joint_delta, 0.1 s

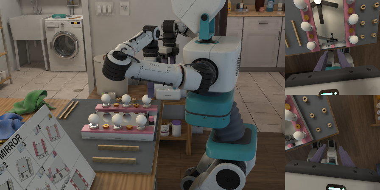R joints 108 47 -79 135 -65 98 -76, 280 -160 156, 0 0 -100, -24 -97 0, 57. L joints 106 37 -75 131 115 -100 -68, 280 118 170, 1 -1 -100, 26 -97 1, 40. Torso joints 290. Base. Camera -158 1362 651, 34 -87 -35, -94 -35 -2

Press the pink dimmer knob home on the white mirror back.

L520496521476533478495500
